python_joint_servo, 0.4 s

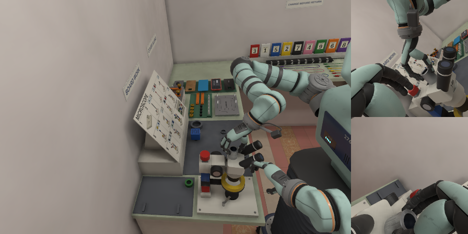R joints 109 46 -69 117 107 -115 130, 460 -16 1090, 5 -1 -100, 100 3 5, 26, tips 13 20 104, 18 57 105, 3 59 105. L joints 51 78 -16 128 122 -55 8, 420 135 1124, 20 -43 -88, -36 81 -47, 54, tips 12 -6 105, 17 -73 105, 3 -73 105. Torso joints 222. Base. Camera 623 505 1681, 3 -79 -62, -99 5 -12
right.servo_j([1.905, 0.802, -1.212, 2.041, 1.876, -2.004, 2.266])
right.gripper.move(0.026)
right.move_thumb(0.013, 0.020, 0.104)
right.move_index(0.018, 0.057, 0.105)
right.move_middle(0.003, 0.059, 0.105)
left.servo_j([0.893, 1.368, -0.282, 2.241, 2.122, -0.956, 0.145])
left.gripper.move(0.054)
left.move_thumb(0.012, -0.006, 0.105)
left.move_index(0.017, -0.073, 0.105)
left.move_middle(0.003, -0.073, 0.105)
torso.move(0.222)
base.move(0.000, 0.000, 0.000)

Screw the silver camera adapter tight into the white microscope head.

right.servo_j([1.912, 0.800, -1.218, 2.036, 1.885, -2.012, 2.279])
right.gripper.move(0.007)
right.move_thumb(0.019, 0.047, 0.094)
right.move_index(0.017, 0.042, 0.099)
right.move_middle(0.004, 0.047, 0.101)
left.servo_j([0.896, 1.367, -0.284, 2.241, 2.120, -0.956, 0.148])
left.move_thumb(0.013, -0.006, 0.105)
left.move_middle(0.003, -0.072, 0.105)
